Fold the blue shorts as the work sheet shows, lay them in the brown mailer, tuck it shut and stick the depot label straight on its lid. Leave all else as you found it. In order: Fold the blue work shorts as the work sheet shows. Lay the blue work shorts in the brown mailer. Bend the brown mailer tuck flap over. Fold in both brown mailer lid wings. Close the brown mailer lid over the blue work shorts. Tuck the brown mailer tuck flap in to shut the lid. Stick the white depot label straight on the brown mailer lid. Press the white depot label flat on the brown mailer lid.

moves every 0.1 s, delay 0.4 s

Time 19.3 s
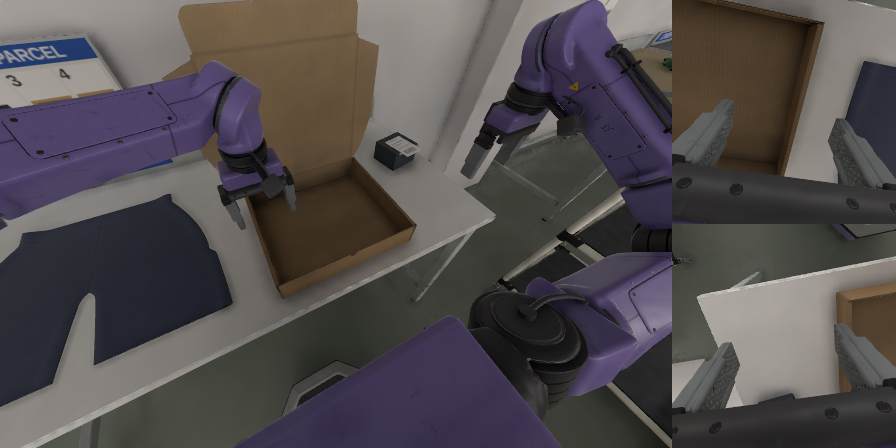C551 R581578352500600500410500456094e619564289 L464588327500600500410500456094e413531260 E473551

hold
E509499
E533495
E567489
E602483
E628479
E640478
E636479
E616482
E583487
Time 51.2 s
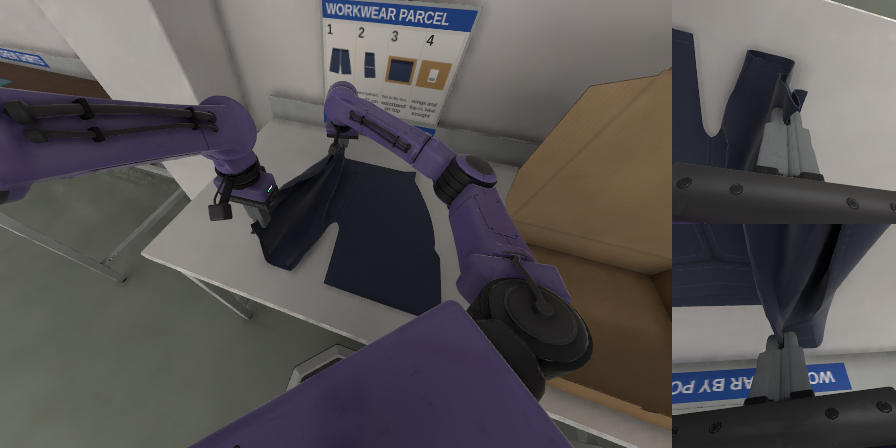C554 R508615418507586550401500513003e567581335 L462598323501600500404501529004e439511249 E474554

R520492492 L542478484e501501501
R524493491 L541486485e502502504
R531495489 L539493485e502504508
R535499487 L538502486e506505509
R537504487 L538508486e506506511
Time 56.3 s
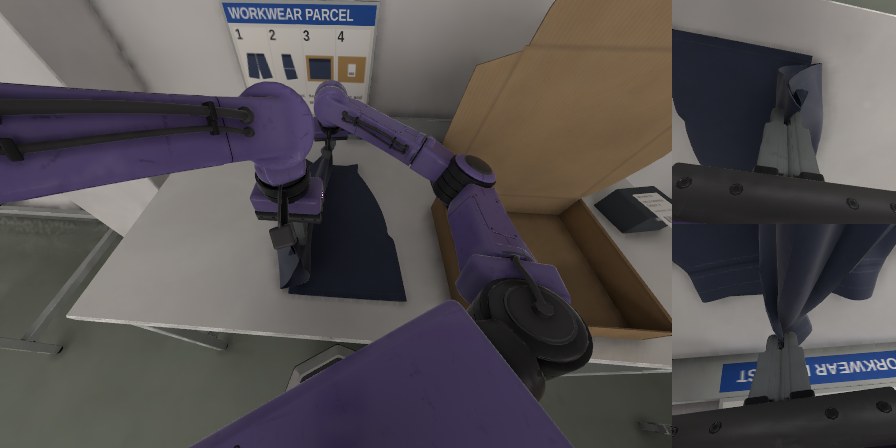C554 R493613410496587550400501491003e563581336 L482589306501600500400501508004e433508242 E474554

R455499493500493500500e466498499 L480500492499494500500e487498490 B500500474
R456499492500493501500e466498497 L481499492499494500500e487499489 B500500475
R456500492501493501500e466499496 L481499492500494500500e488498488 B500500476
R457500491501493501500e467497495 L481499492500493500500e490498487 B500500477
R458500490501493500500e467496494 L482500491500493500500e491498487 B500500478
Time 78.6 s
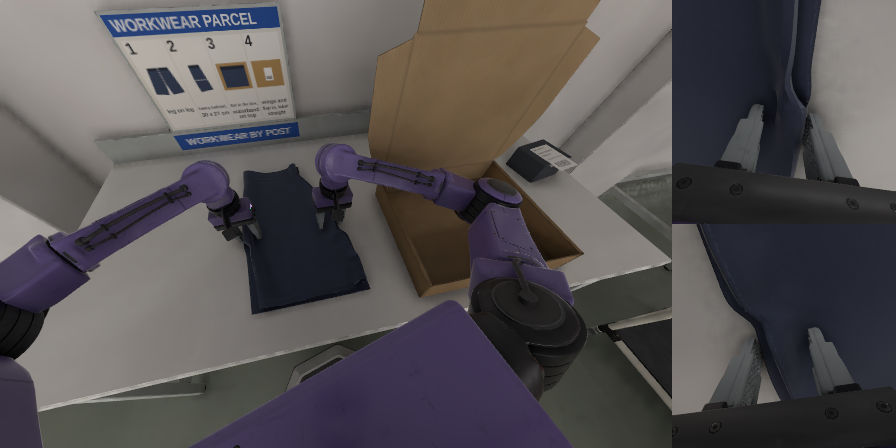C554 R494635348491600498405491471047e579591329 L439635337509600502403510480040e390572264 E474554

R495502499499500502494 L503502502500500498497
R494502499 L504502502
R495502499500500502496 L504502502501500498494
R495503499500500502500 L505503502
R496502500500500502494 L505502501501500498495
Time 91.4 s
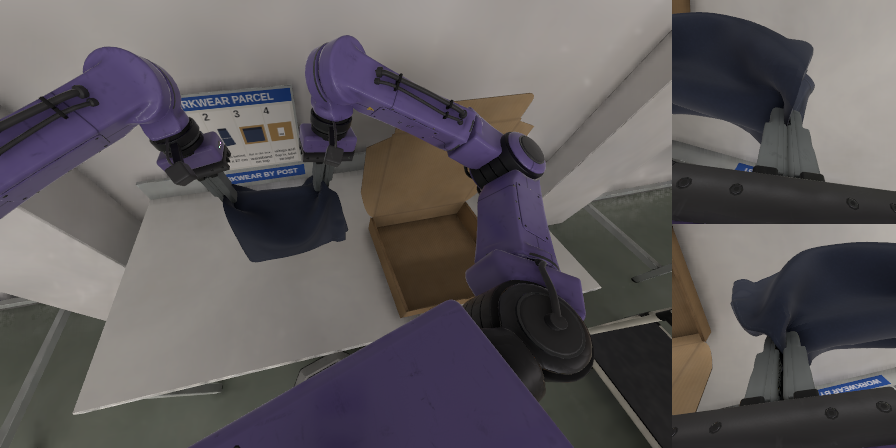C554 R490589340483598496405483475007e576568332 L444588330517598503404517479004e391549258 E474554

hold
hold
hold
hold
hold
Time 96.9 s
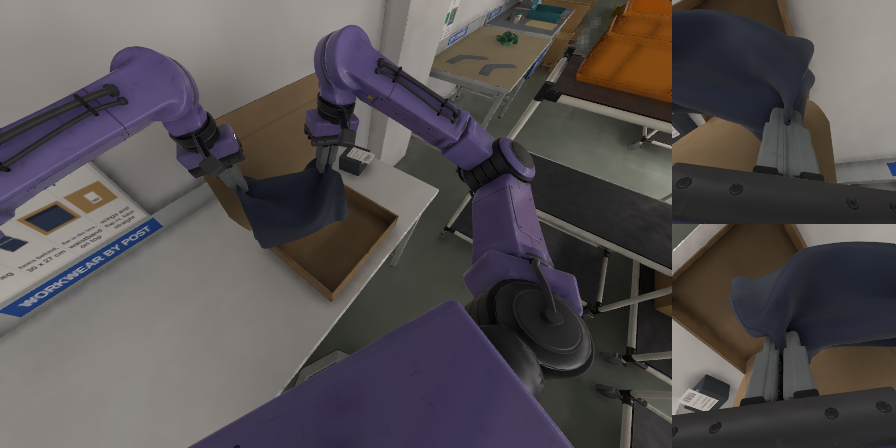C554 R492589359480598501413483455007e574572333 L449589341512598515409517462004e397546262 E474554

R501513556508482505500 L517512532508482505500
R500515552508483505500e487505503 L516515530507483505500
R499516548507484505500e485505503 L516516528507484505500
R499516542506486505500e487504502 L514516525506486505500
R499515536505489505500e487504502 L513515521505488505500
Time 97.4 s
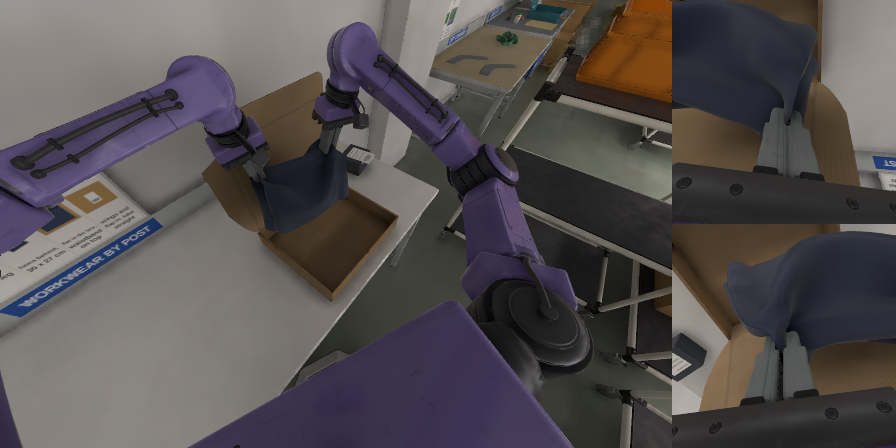C554 R493592378474596505426483435007e571575334 L455591351502597526418517445004e405545267 E474554

R499511524504492504500e491502502 L508511514
L505506507502495502500
hold
hold
hold
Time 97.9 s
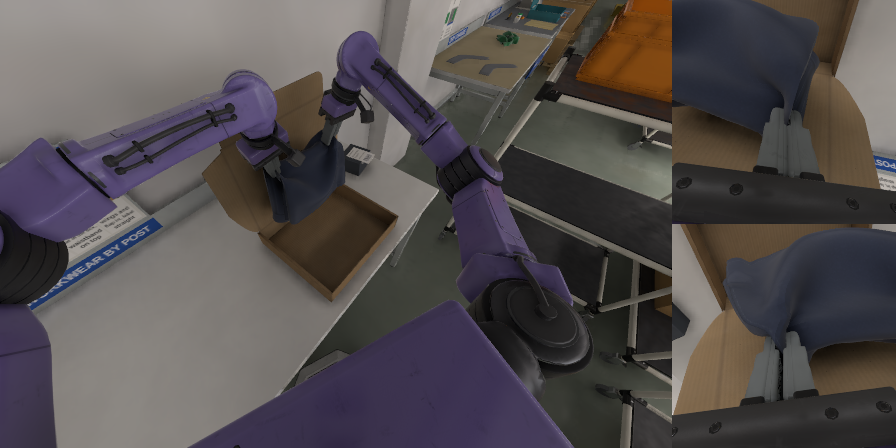C554 R493598395467594506440484421007e565577335 L460597361491594532429516432004e417546274 E474554

R500499500
hold
E508500
E523500
E537500
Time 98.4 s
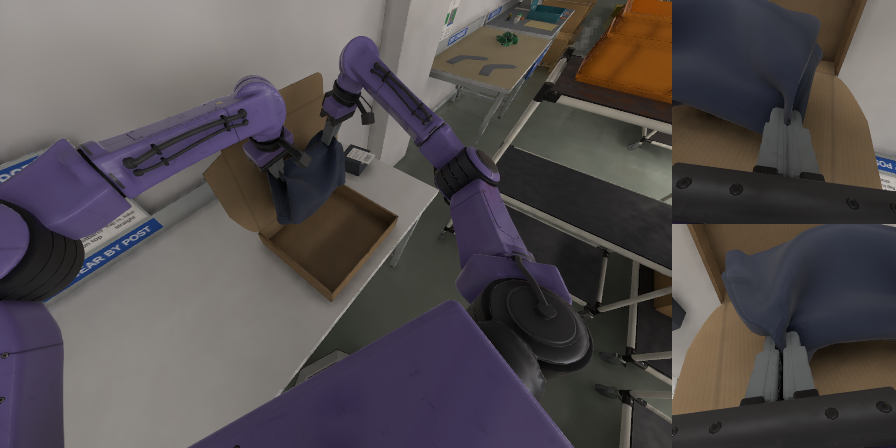C554 R493600398466594507443485419007e564578335 L461599363489594533430516430004e420547275 E474554

E536500
hold
hold
hold
hold
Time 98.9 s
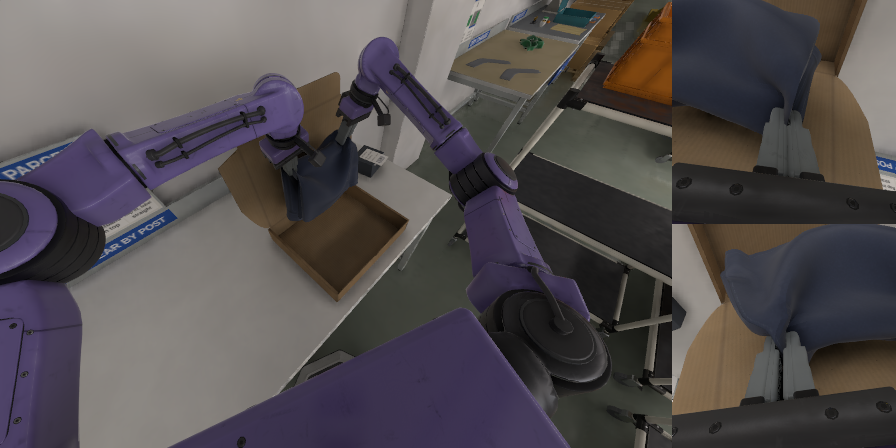C554 R510600397466594511434485426007e575578327 L476599366492594534423516438004e425547283 E480554

hold
hold
hold
hold
hold
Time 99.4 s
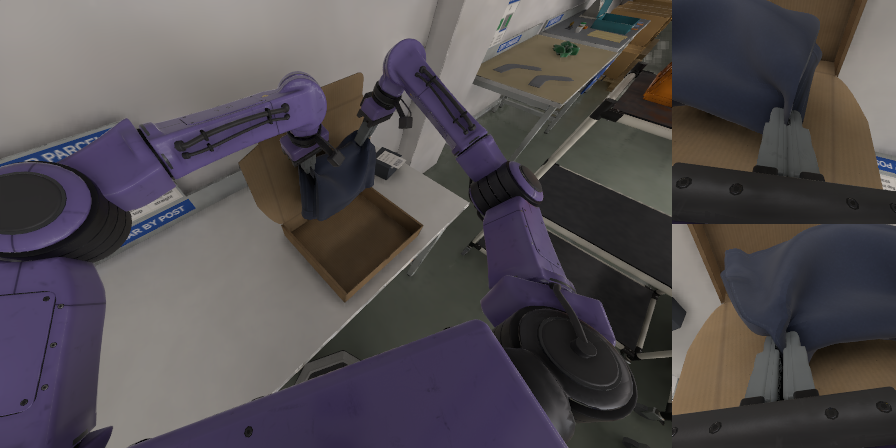C554 R517600397467594512431485429007e578578324 L481599367494594534421516441004e427547286 E483554

hold
hold
hold
hold
R492511507501499500500 L493512506501499501500
R485523514502499501500 L486524512502498501500
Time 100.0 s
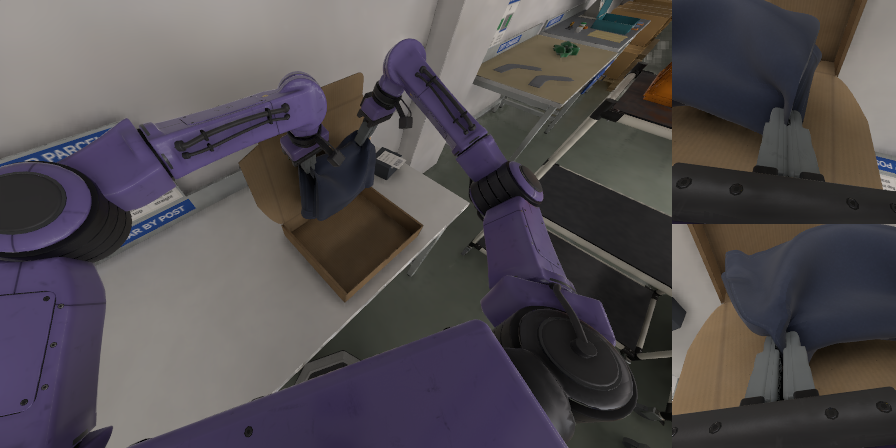C554 R517600397467594512431485429007e578578324 L481599367494594534421516441004e427547286 E483554

R479537520502498502500 L480537518502498502500e496521506
R478544523503499502500 L478544521502498502500e496526507
R482547520 L482547519
R488547514 L487547513
R497544503 L497544503
R506540493e513523493 L505540493
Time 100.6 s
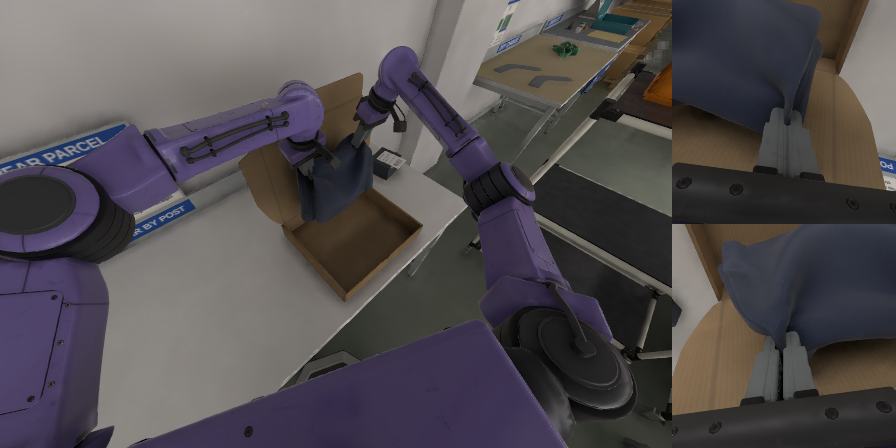C554 R514604400466593513432485428007e575579325 L478604370492593535421516440004e426549288 E483554

R513536485 L513535484501500500500
R518532479 L518532478e499508502
R522530476499500499500 L521529475500500499500
R524528473 L523528473499500498500
R525528471498500498500 L525528471498500498500
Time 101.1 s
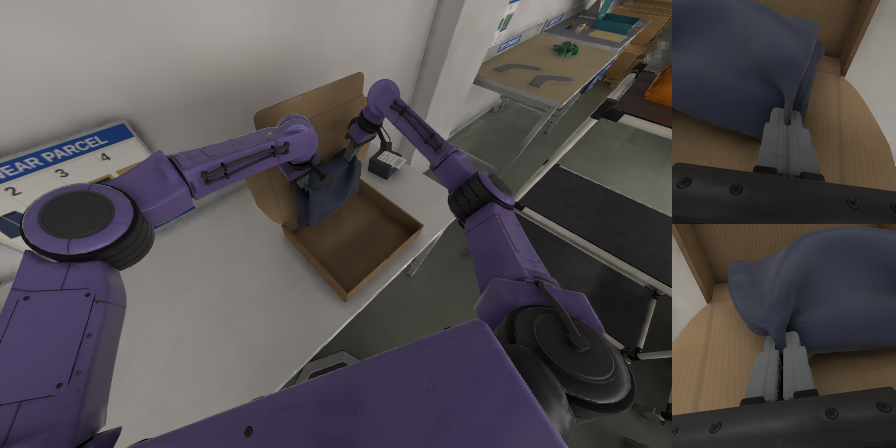C554 R511623404465593514433486427007e573588324 L475622374491593536422516440004e427558290 E483554

R525528471497500498500 L524528471497500498500
R519521477e523509486 L519521477
Re513506491 L511513486
Le500505501
hold
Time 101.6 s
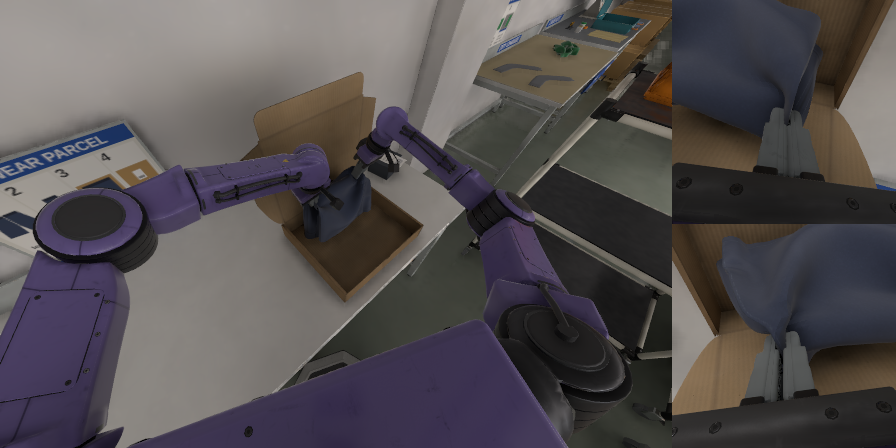C554 R518633396466593514432486428007e584592320 L482632366492593536422517440004e427560290 E483554

hold
hold
hold
hold
hold
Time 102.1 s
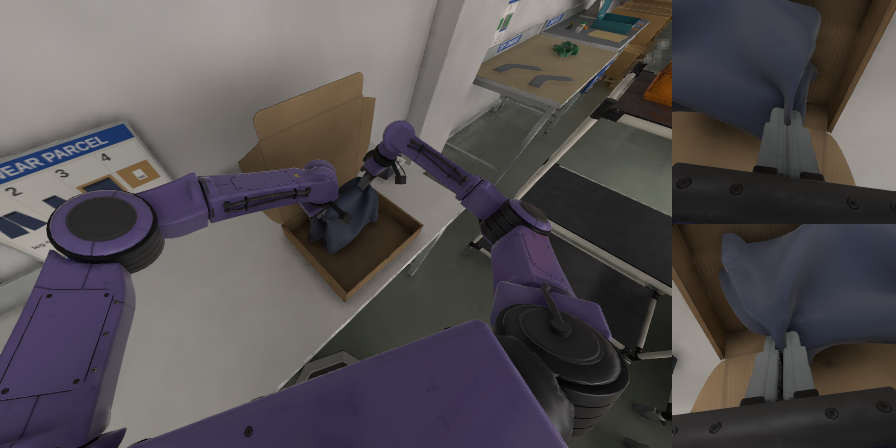C554 R522639390467594512432485428007e590594316 L486638360493594534422516440004e428561291 E483554

hold
hold
hold
hold
hold
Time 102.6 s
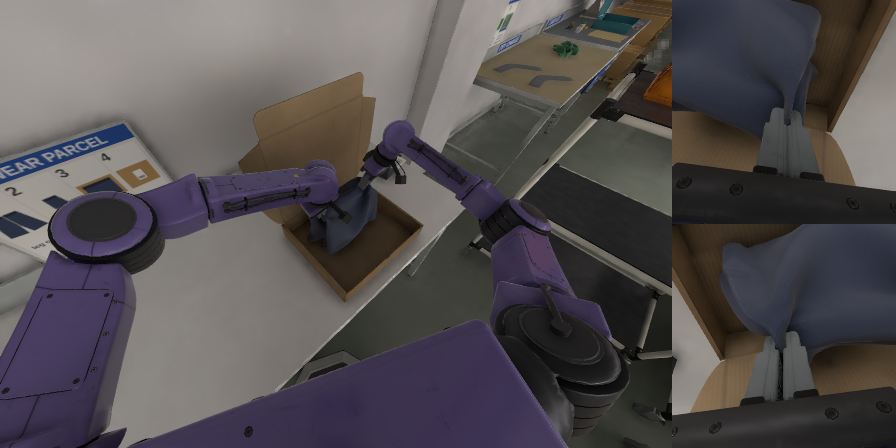C554 R522639390467594512432485428007e590594316 L486638360493594534422516440004e428561291 E483554

R500500500
hold
hold
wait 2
R496494505503500502500 L496494505503500502500
R491489510506500505500 L491489510506500505500
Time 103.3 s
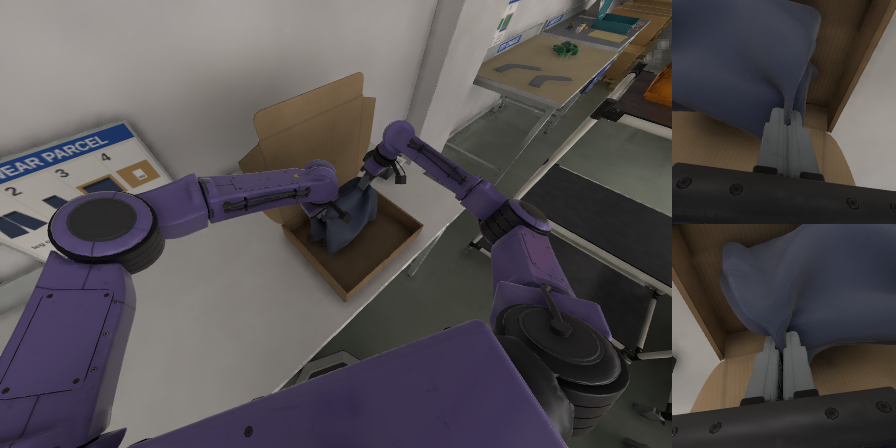C554 R522639390467594512432485428007e590594316 L486638360493594534422516440004e428561291 E483554

R484485518510500508500e499495503 L484485518509500508500
R478485524512500510500 L478485523511500510500
R475487528513500511500 L475488527512500511500
R474490529513500511500 L474490529513500511500
R476494527512500510500 L476495527512499510500e505500501
R480497523510500508500 L479497523510499508500
R487499515 L486499515507499506500
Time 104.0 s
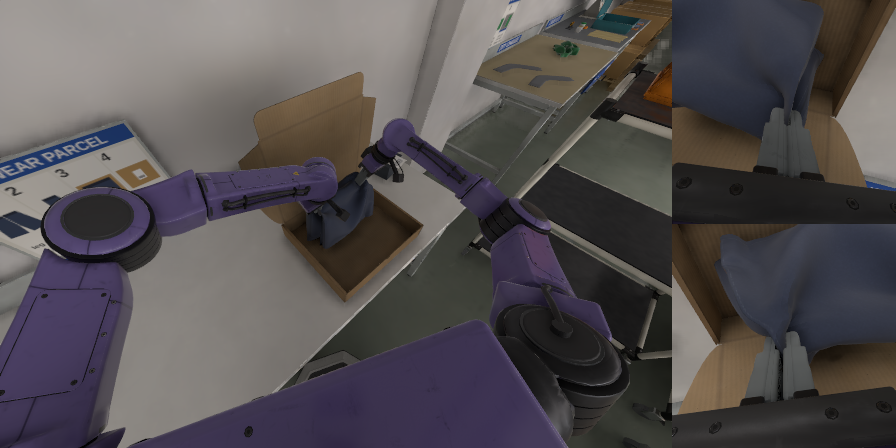C554 R518635396460589520433487427007e588593317 L482634365486590542421516441004e428558290 E483554

R493500508504500503500
R497500503
hold
L500499500500500500500
hold
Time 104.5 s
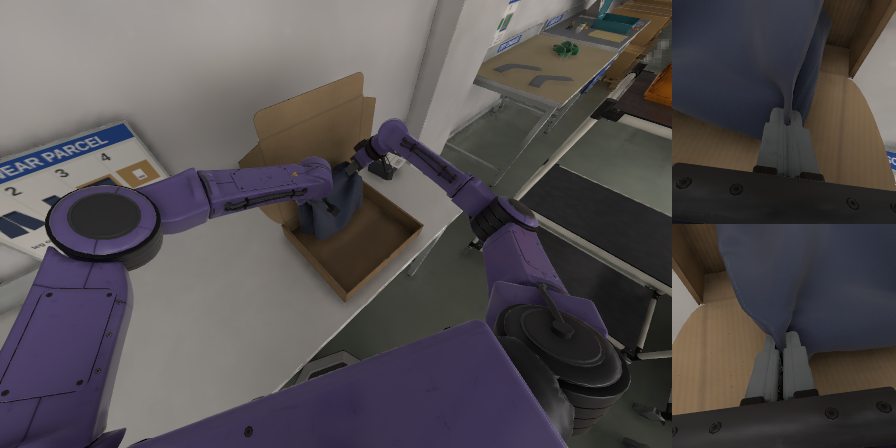C554 R510633404451582530435489425007e584595318 L474633374477581553419514443004e430559290 E483554

hold
hold
hold
hold
hold
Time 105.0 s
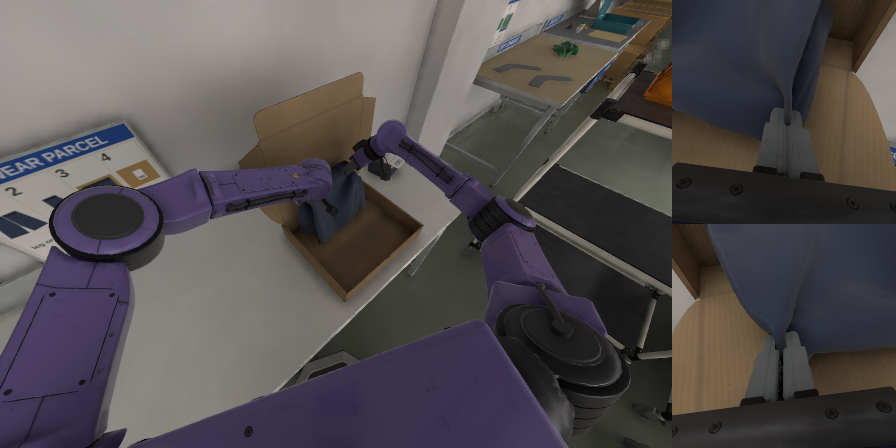C554 R509634405450581531435489425007e584595318 L474633375476581554419514443004e430559290 E483554

hold
hold
hold
hold
hold
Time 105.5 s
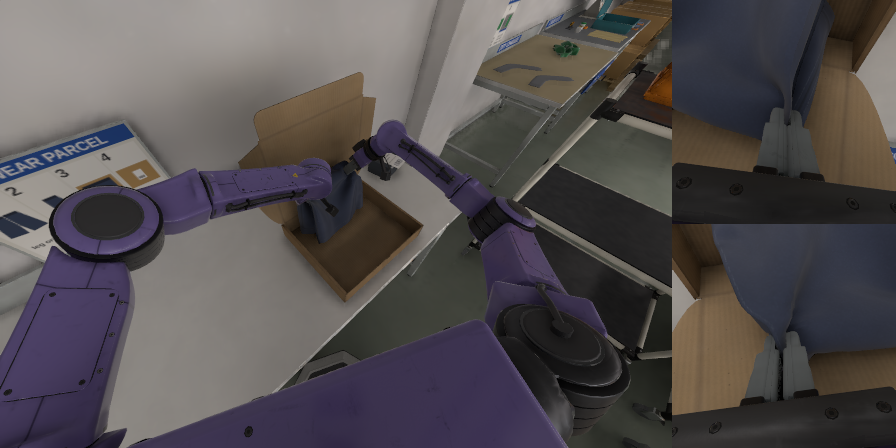C554 R509634405450581531435489425007e584595318 L474633375476581554419514443004e430559290 E483554

hold
hold
hold
hold
hold
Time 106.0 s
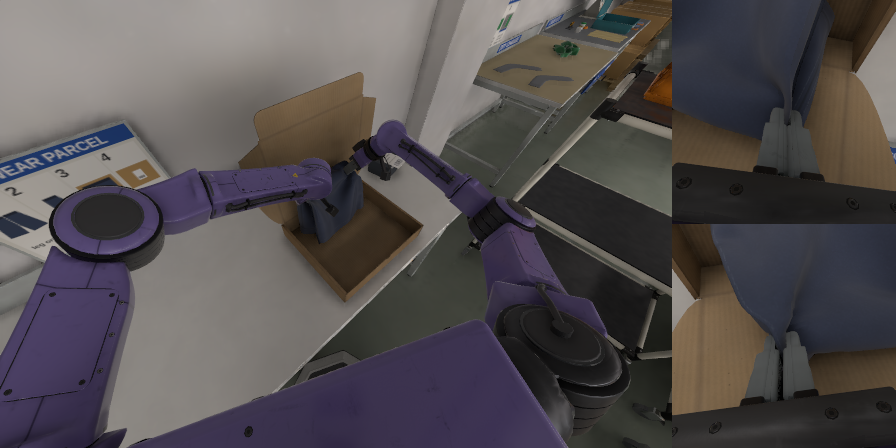C554 R509634405450581531435489425007e584595318 L474633375476581554419514443004e430559290 E483554

hold
hold
hold
hold
hold
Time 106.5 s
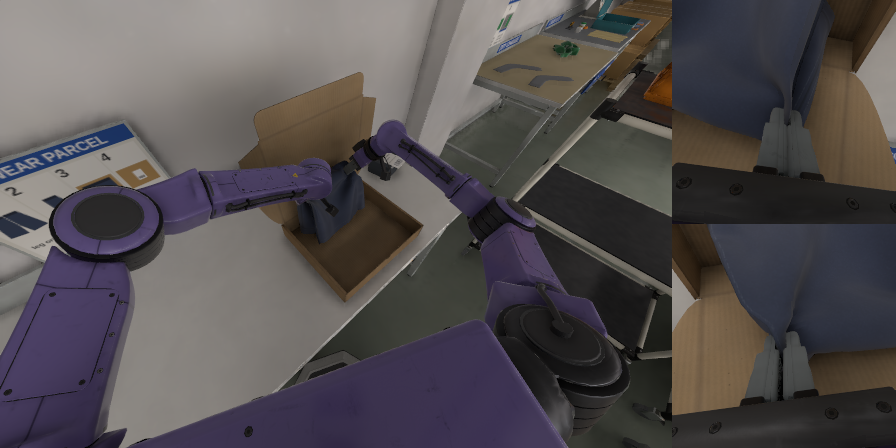C554 R509634405450581531435489425007e584595318 L474633375476581554419514443004e430559290 E483554

R506504493 L505505493
R512510486e519500491 L511510486
R519516479e528499486 L518517478
R522520475 L522520474
R525524471499500500500 L525524471499500500500
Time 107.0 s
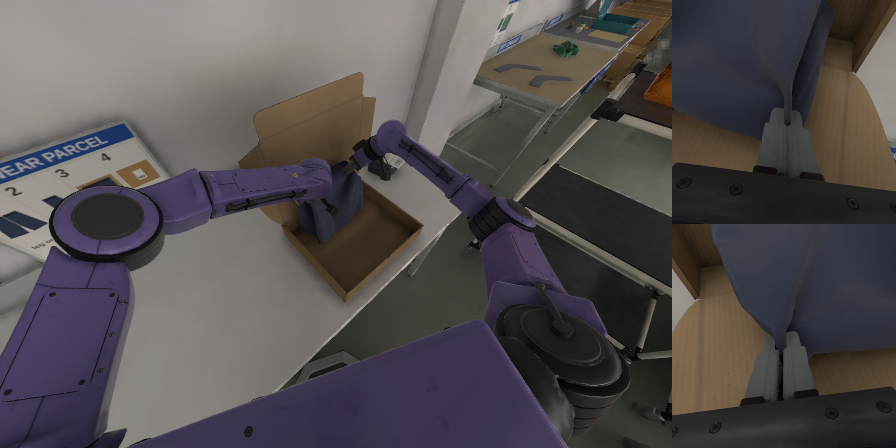C554 R509634405450581531435489425007e585595318 L474633375476581554419514443004e430559290 E483554

R527528468498500499500 L527527469498500499500e512508502
R529532466497500498500 L529532466497500498500e512511502
R532535464496500497500 L531535463496500496500e513514503
R533538462495499495500 L533538461495500495500e515516503
R534540461493499494500 L534539460493500494500e515519503
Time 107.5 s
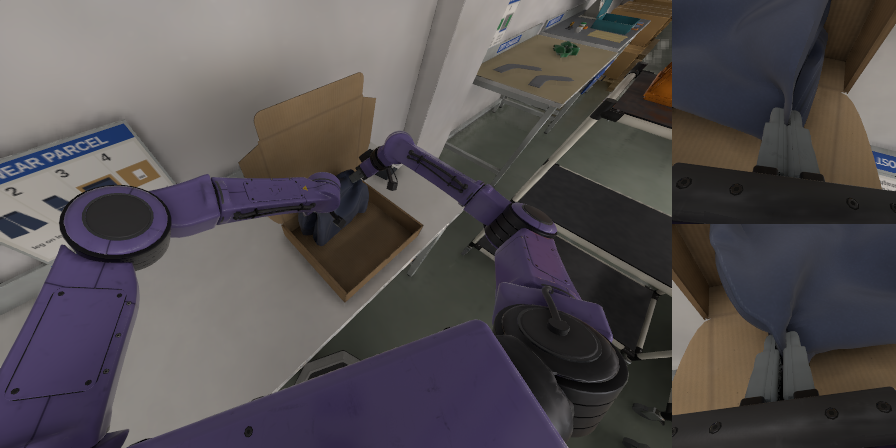C554 R516640397450581532435489425007e596595312 L480640367476581554419514443004e434559291 E483554

R535541460492499493500 L535540460492500493500
R535541460491500492500 L534541460491500492500
R535541460490500492500 L535541460490500491500
R535541460490500491500 L534541460490500491500e511527501
R534539461489500491500 L534539460489500491500e506537500
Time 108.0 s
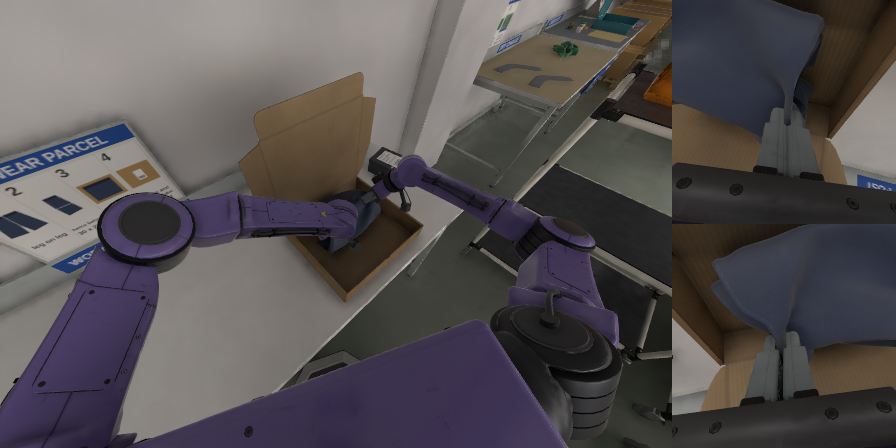C554 R527652385454584528434488426007e605595305 L491651355480584550420515443004e438564292 E483554

R533537463489500491500 L532537462490500491500e503539499
R530533465489500491500 L530533466490500491500e504536498
R526529469490500491500 L526529469490500491500e503528497
R521522475492500493500 L522522475492500493500e504520497
R516516481494500495500 L516516481494500495500
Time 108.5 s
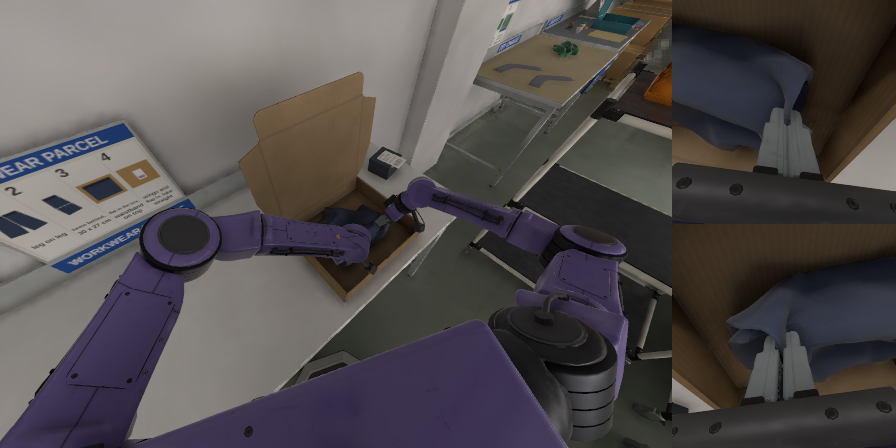C554 R540667370463591517433486427007e611593298 L504667340489591539421516441004e443573292 E483554

R510509488 L510510488
R506505493498500498500
L502502497
hold
hold
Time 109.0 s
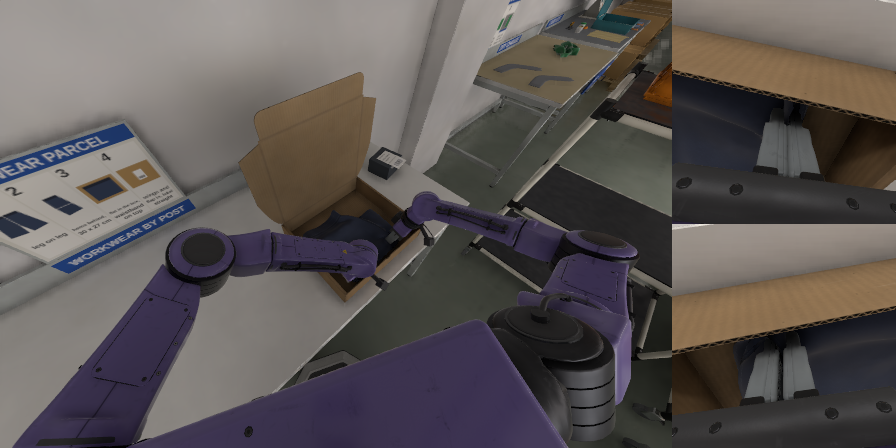C554 R550678359472596506431484429007e614592295 L514678328499596528423517439004e445584291 E483554

hold
R501500503500501500514 L498500499499497500510
R503499506500503499518 L495499498498496501512
R508499512502503497500 L491499496496495504500
R513498517504502495500 L486499495494497506500
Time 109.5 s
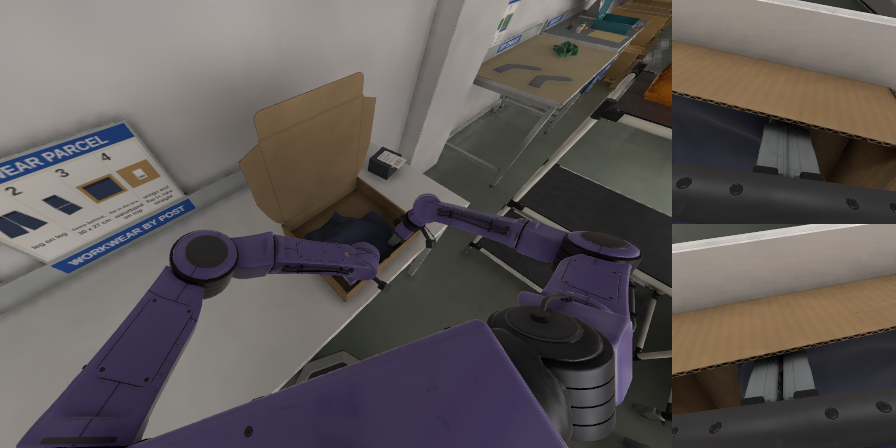C554 R551679357473596504431484429007e614592295 L515678327499596527423517439004e445584291 E483554

R517498521505501493500e498503501 L484498492492499508500
R520496522505500492500 L483497490491500508500
R520492521505500491500 L485492490491500506500
R518485519504500491500 L488485492493500504500e490492501
R511470514503503492500 L493470498495500502500e489484502
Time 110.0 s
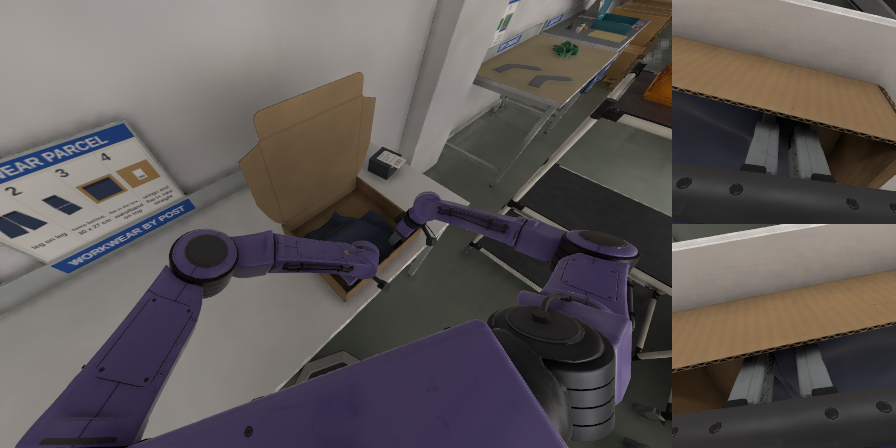C554 R554679362477597508429489431025e613592296 L512678326494597522425510435016e445584291 E483554

R503454509502505495500 L497454504e491476503
R493440507501505498500 L497440511e489467503
R487433507501504499500e503490500 L494433514e486464501
R486438509e499488506 L489438511e483465501
R487447509e496491508 L484447506e478469498
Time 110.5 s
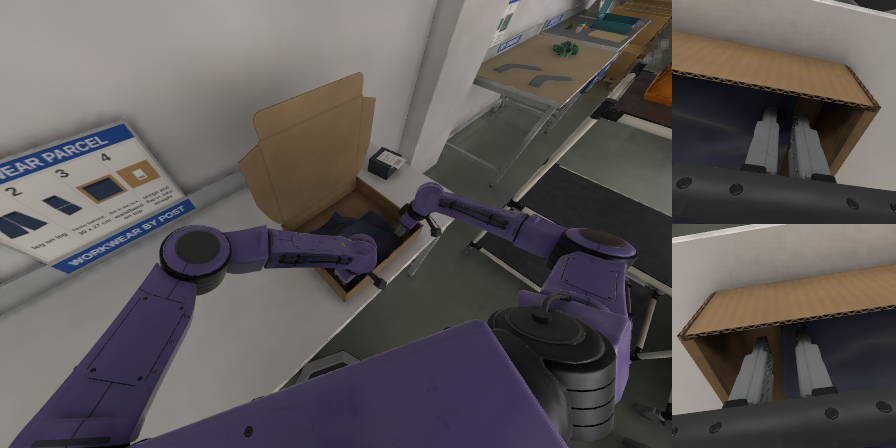C554 R560674368487598512427499431025e612592297 L507673323489598514424501434016e443582292 E483554

R489456510 L481456502
R490462509 L480462500
R493472506 L485473499
L491484499
hold
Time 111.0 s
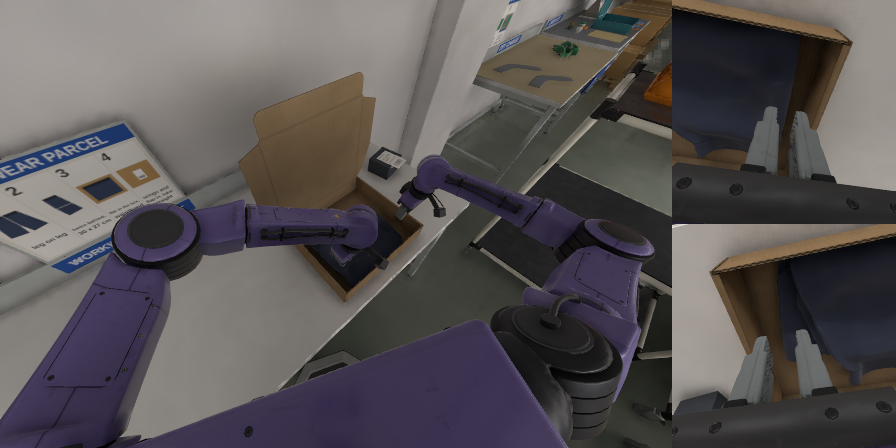C554 R555650371489598514424501435025e613586298 L504649327489598514424500435016e436567292 E483554

hold
hold
hold
R494496490500503501514 L481494494500503500524e480496497
R489493480501506501500 L462489487501506500500e458489491
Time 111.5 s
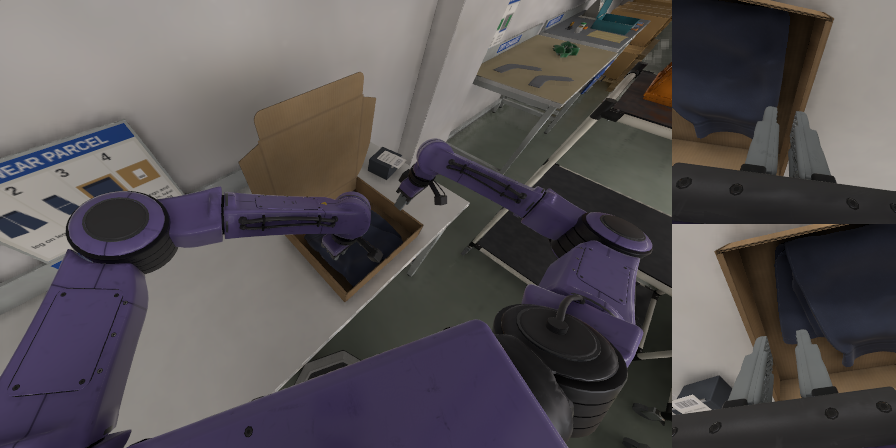C554 R554643373489598514424501435025e612585300 L500643327489598513424500435016e432562291 E483554

R485490471501509501500 L445484482502509501500e441485485
R482488466502511501500 L437482479502511501500e436484479
R481487465502512501500 L434481478502511501500e434485473
R482487465502512501500 L434481479502512502500e435488468
R482488466502512501500 L435481479502512502500e435490462
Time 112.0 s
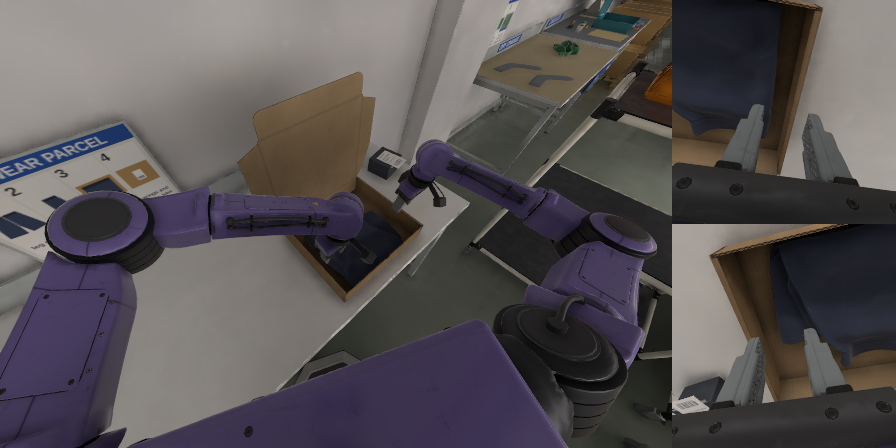C554 R551642369489598515422500438039e613584298 L492640325489598515422500438040e422560289 E483554

R482488466502511501500 L435481479501512502500e436493456
R481488465502511501500 L435481479501511502500e439496451
R482487465501511501500 L434481478501511502500e441500445
R481487465501511502500 L434482478501511502500e445503440
R482488466501512502500 L435482478502512502500e448506433
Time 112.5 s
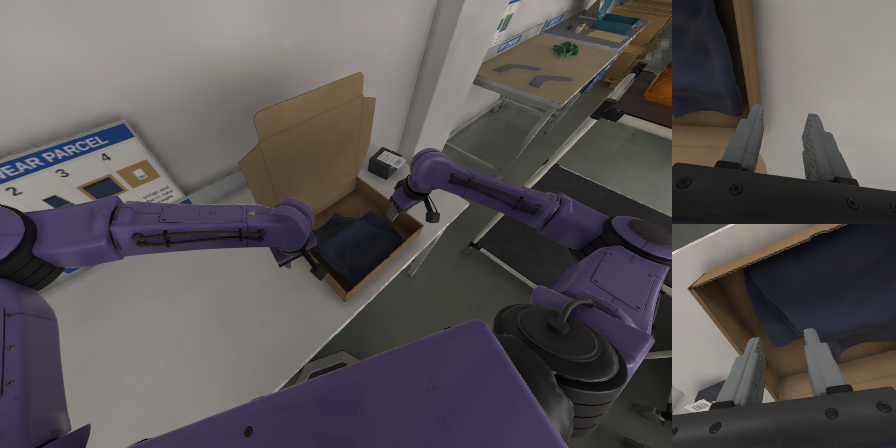C554 R545638358490598519414501450039e616581295 L470634318490598519414501449040e403556281 E483554

R482488466502512502500 L435482479502512502500e453510428
R483489467502511501500 L438482480502511502500e460514428
R488491475 L454487484e473511445
R493495485 L472492490500505501500
R497498494500502500500
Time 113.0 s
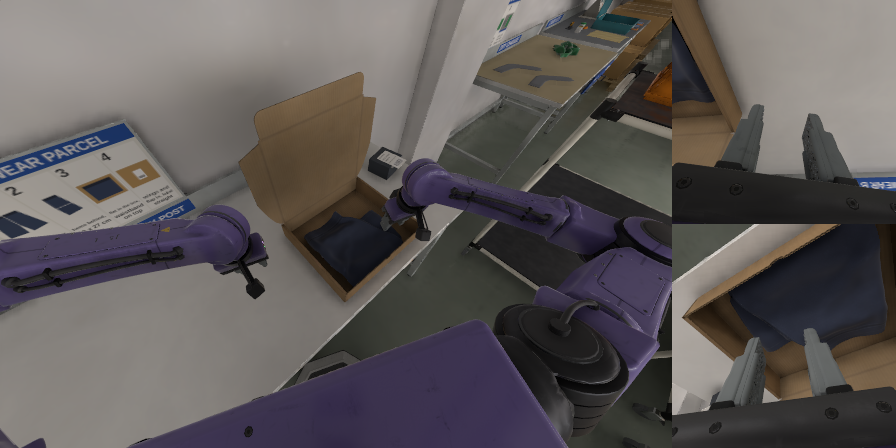C554 R538632343491597523407500464039e618579293 L444626310492597524407501464040e377556255 E483554

hold
hold
hold
hold
B500500496
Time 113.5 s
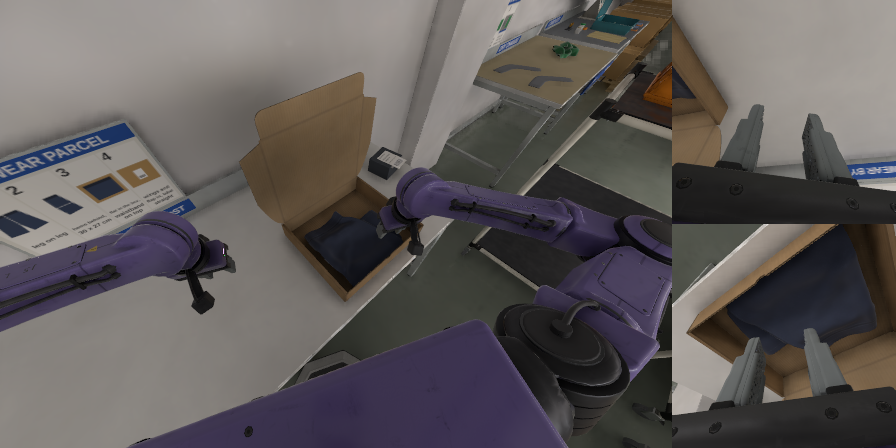C554 R535630337493596525404500471039e617579294 L432623306493597525404500471040e370559241 E483554

B500500489
B500500479
R502500500 B500500470
R502500500 B500500461
L501500500 B500500453
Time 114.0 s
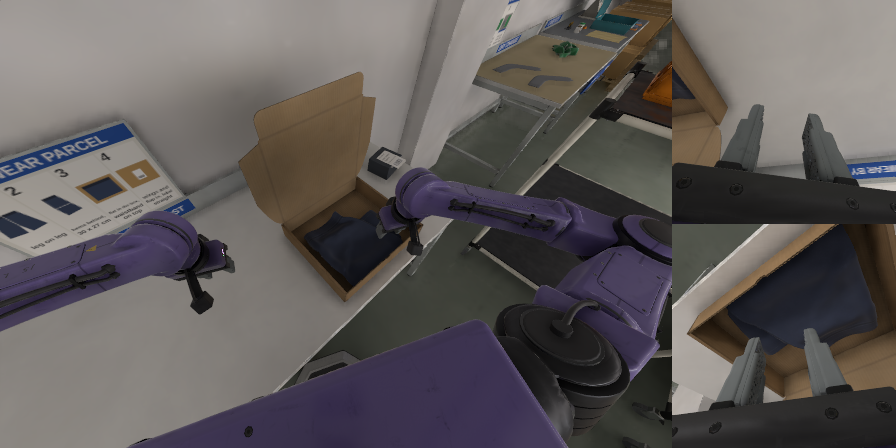C554 R535630337493597525404500471039e617579295 L432623306493597525404500471040e370559241 E483554

B500500446
R501500500 B500500439
B500500433
B500500427
R501500499 L501499500 B500500422
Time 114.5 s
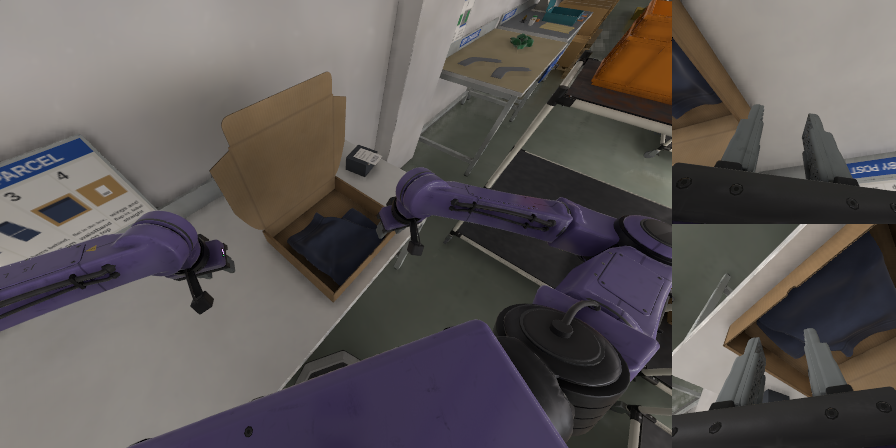C554 R535630337493597525404500471039e616579296 L432623306493597525404500471040e370559239 E483554

R501500499 L501499500 B500500417
B500500414
B500500412
B500500410
L500500500 B500500409
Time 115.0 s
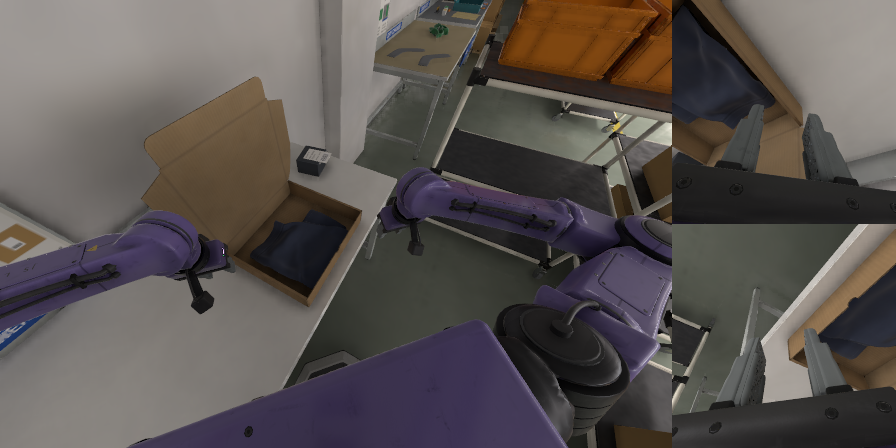C554 R535630337493597525404500471039e618579293 L432623306493597525404500471040e370559241 E483554

B500500409
B500500411
B500500413
B500500416
B500500419
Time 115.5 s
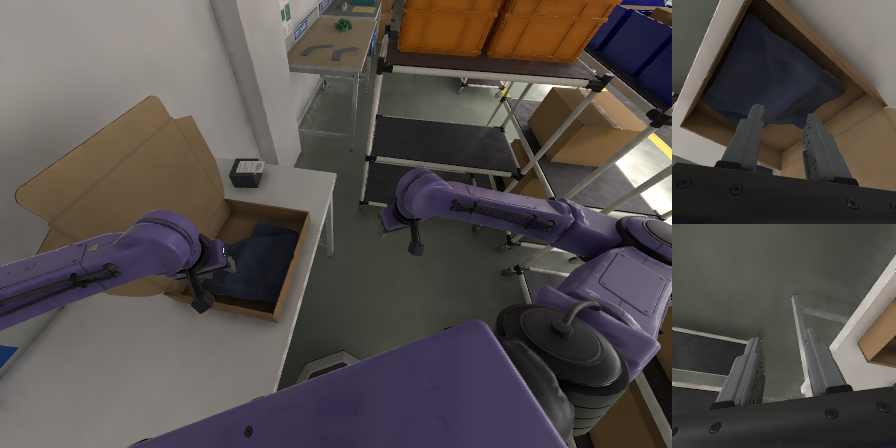C554 R535630337493597525404500471039e618579293 L432623306493597525404500471040e370559242 E483554

B500500424
B500500430
B500500436
B500500443
B500500450
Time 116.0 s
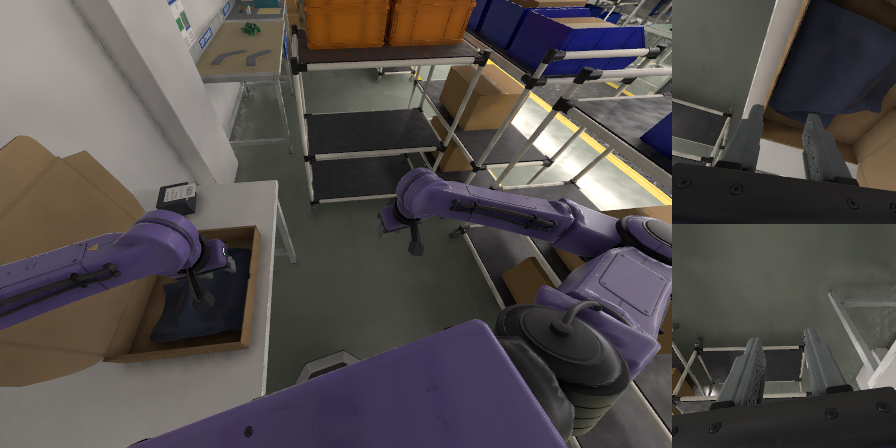C554 R535630337492597525404500471039e616579296 L432623306493597525404500471040e370559238 E483554

R499500500 L499500499 B500500458
B500500466
B500500474
B500500483
R498500500 L499500499
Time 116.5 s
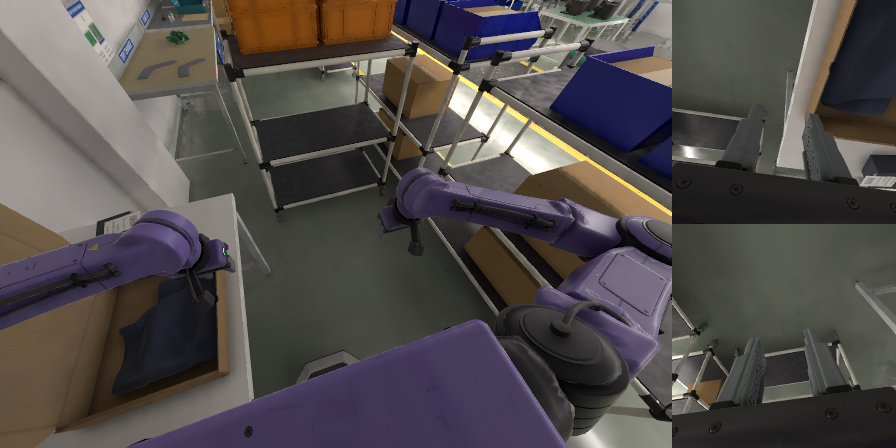C554 R535630337492597525404500471039e616579295 L432623306493597525404500471040e370559240 E483554

B504500499
B512500501
R499500501 B523500500
B533500500
B542500500
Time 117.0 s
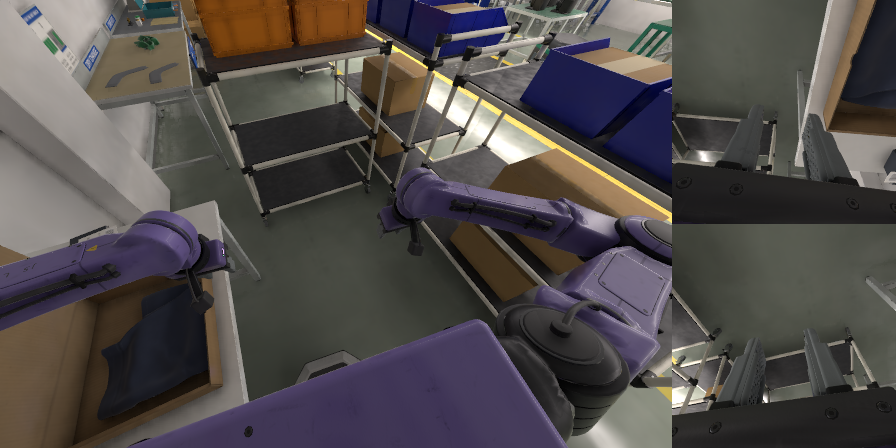C554 R535630337492597525404500471039e617579293 L432623306493597525404500471040e370559241 E483554

B550500500
B558500500
B564500500
B569500500
B573500500
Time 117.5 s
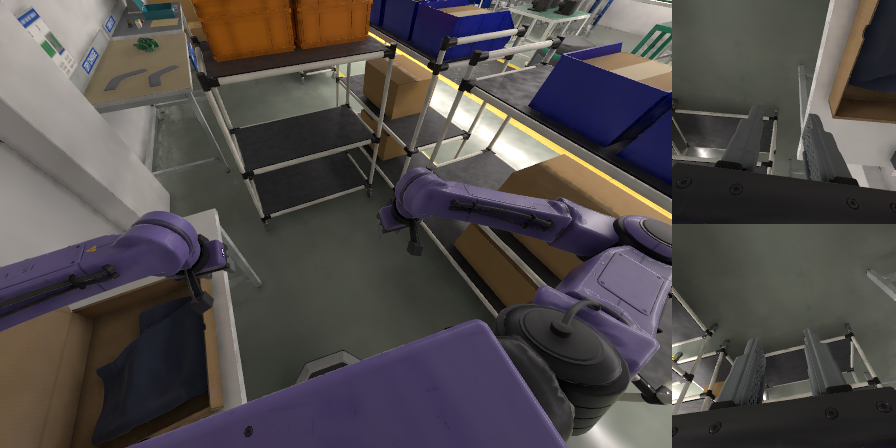C554 R535630337493597525404500471039e617579294 L432623306493597525404500471040e370559241 E483554

B575500500
B576500500
B575500500
B573500500
B569500500
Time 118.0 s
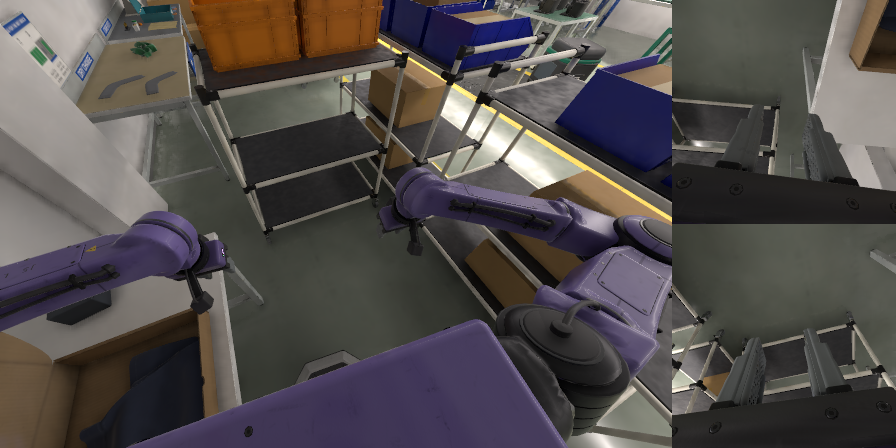C554 R535630337493597525404500471039e618579290 L432623306493597525404500471040e371559238 E483554

B563500500
B557500500
B550500500
B542500500
B532500500
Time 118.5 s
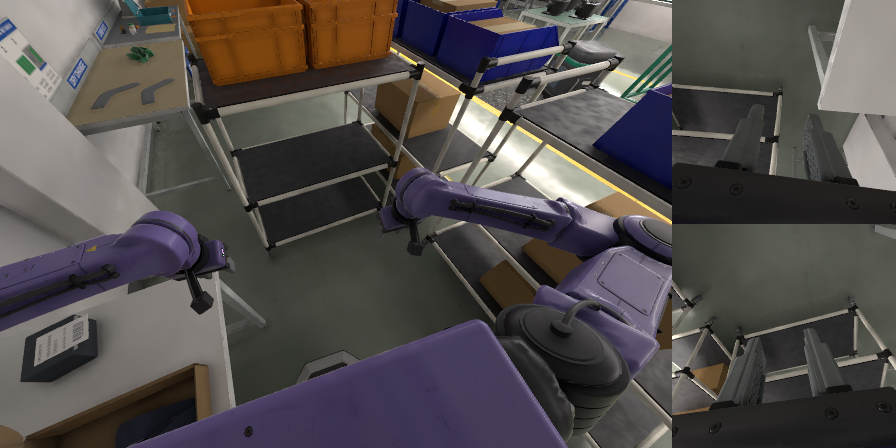C554 R535630337493597525404500471039e618579290 L432623306493597525404500471040e371559238 E483554

B522500499
B512500500
B504500502
B500500507
B499500513
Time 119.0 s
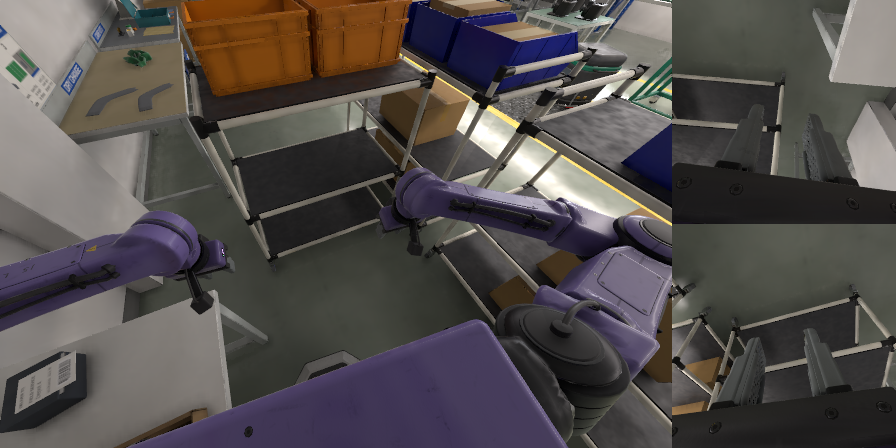C554 R535630337493597525404500471039e618579293 L432623305493597524404500471040e370559240 E483554

B499500521
B500500529
R499500501 L498500500500499500500 B500500536
B500500542
R499499500 B500500548
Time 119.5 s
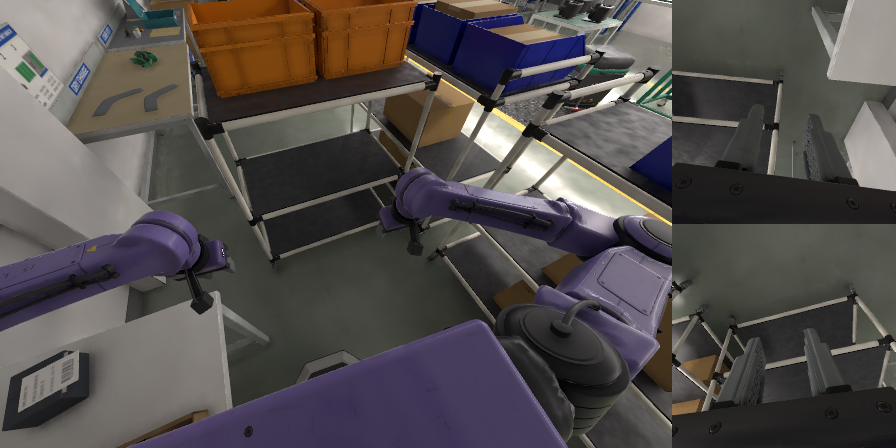C554 R535630337492597525404500471039e617579294 L432623306493597525404500471040e370559242 E483554

R499499499 B500500555
B500500561
B500500566
R499500500 B500500570
B500500575
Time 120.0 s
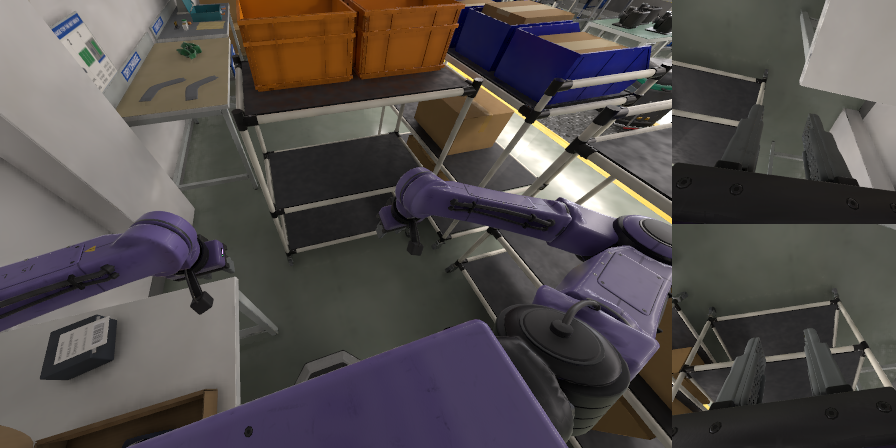C554 R535630337493597525404500471039e619579292 L431623306492597525404500471040e370559244 E483554

B500500579
B500500583
R499500500 B500500586
L499500499 B500500588
B500500590
